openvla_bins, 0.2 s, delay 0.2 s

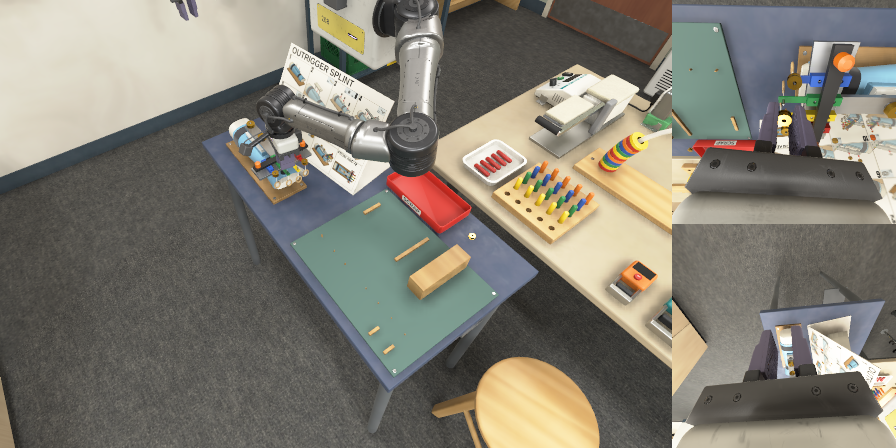R -442 -633 1205, 1 59 80, 77 -52 38, 20. L -133 -167 1061, 1 60 80, -43 -72 54, 17. Base. Camera 927, -1 -60 -80

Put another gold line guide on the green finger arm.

128 128 128 128 128 128 55 129 134 135 128 128 128 0 128 128 128
